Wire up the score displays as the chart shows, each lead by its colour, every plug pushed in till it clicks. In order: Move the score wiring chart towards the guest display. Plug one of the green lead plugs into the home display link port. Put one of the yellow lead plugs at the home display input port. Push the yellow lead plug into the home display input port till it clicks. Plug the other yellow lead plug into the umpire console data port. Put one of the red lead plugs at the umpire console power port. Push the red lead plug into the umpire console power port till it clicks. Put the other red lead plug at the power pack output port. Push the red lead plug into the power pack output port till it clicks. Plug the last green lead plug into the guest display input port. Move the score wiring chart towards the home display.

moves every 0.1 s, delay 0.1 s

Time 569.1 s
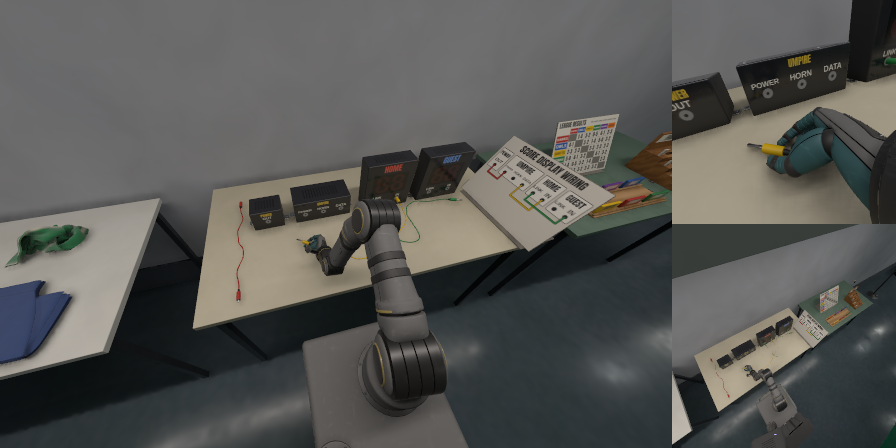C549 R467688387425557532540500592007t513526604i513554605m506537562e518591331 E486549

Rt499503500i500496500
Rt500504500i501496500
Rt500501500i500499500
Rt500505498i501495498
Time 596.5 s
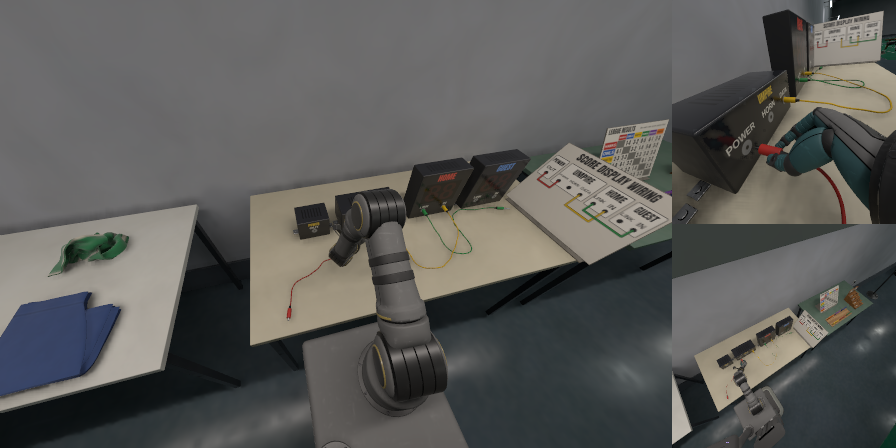C549 R517679395482562576597500523004t514526604i513548605m505537552e516580326 E486549

R497500509
R498500508
R499500507t499508498
R500500506
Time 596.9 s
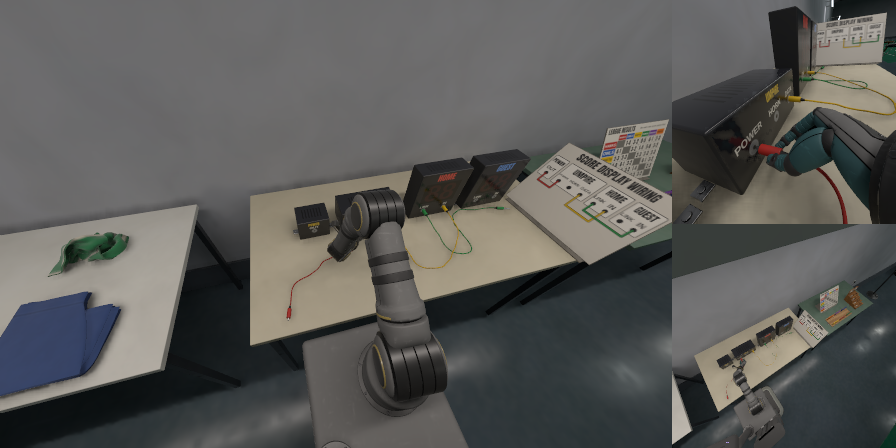C549 R516679397482564575597500524004t514526604i513548605m505537552e516581326 E486549

R500500504
R500500504
Rt502511497i502491497
Rt502512496i502489496
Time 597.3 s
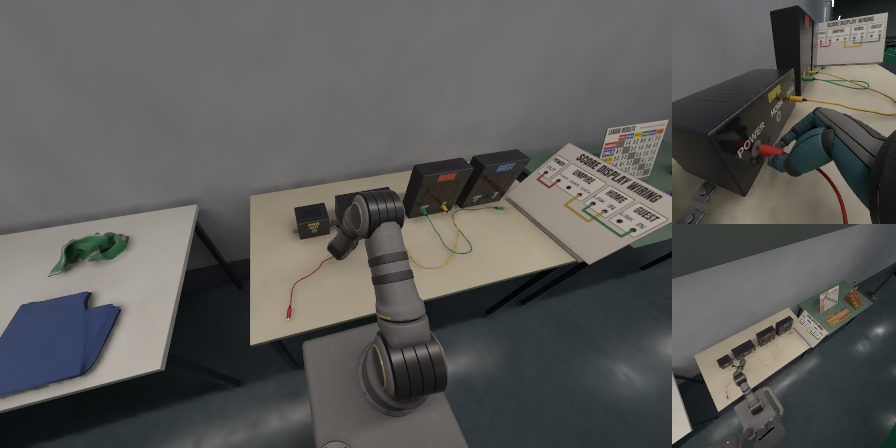C549 R516679398482564575597500524004t512526604i513548605m505537552e516581326 E486549

Rt503514495i502487495
Rt503515495i502485494
Rt503517494i503484493
Ri503483493
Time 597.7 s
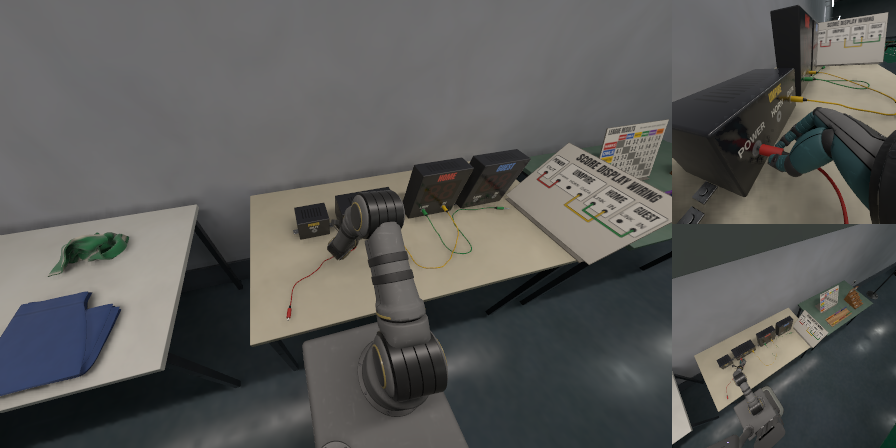C549 R516679399482564575597500524003t512527604i513548605m505537552e516581326 E486549

R499499502t504526489i505475487m500500501
Rt505532484i506470482
R498499504i507469481
Rt506532483
R498500506i507468481
